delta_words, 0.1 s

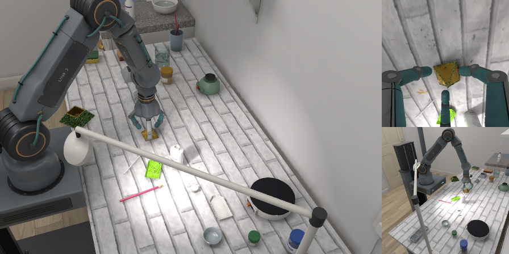R -121 975 1023, 0 100 0, 94 0 -34, 58, tips 0 -37 139, 32 18 139, -32 19 139. Camera 1003, 3 68 73, 100 -4 0

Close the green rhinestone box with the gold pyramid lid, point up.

R down 20 away 1 tipaway 0 open 1t500501500i500500500m500500500
